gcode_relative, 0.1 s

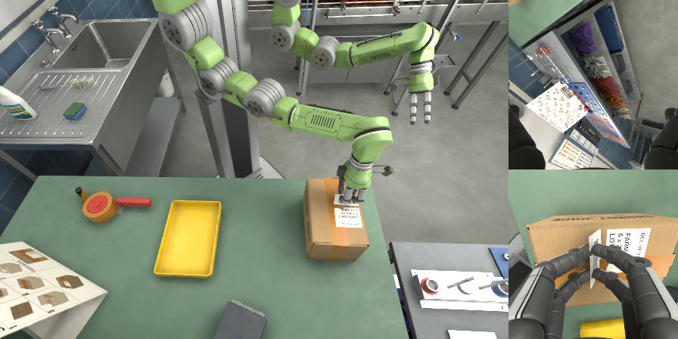R 644 -45 185, 9 -6 -99, 76 -64 11, 0, tips 18 -6 146, 18 6 146, -18 5 146, -18 -7 146. L 612 334 251, 57 -24 -79, -28 84 -46, 126, tips 19 101 127, 18 -101 129, -18 -101 130, -18 100 130. Base. Camera 801 -485 897, -48 32 -82, 61 79 -5

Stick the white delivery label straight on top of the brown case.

T1 G91 G1 X0.5 Y-0.3 Z-0.9 A1.0 B1.1 C0.1 S0.0
T1 M100 (index) 0.0 1.1 0.1
T2 G91 G1 X0.0 Y0.0 Z0.0 A0.0 B0.0 C0.0 S125.8
